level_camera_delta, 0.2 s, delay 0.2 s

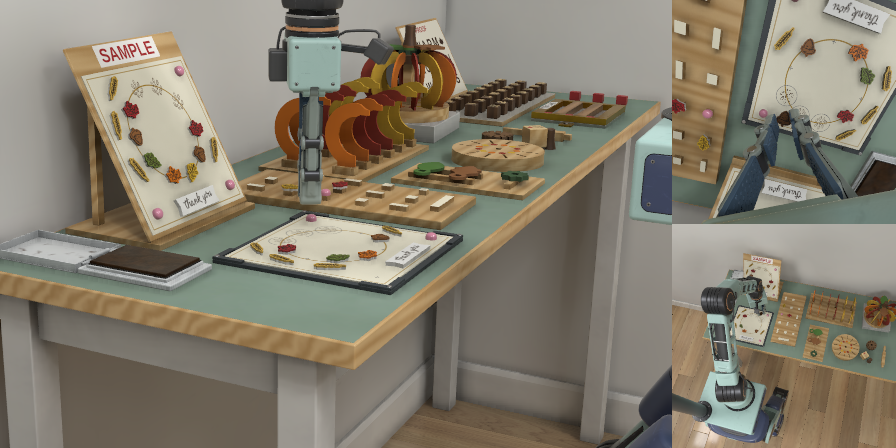R -27 338 1320, -1 100 0, 11 0 -99, 18. Base. Camera 401, 0 28 96, 100 -2 0

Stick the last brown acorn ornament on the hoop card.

R502509407500501500496 B500500500
